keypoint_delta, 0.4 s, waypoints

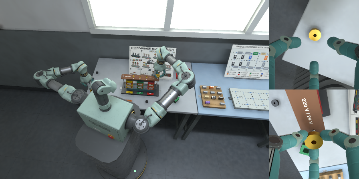R 157 960 839, -3 100 2, 78 2 62, 25, tips 0 -20 146, 18 10 146, -18 10 146. L -442 1086 845, 0 100 0, 59 0 81, 52, tips 0 34 146, 29 -17 146, -29 -17 146. Base. Camera 1175, -3 81 59, 100 3 0

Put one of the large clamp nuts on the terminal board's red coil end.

R499507500512500508490499491t500513494i486490492m512490494 L500500501498499496503499503t500500500i500500500m500500500 B500500500
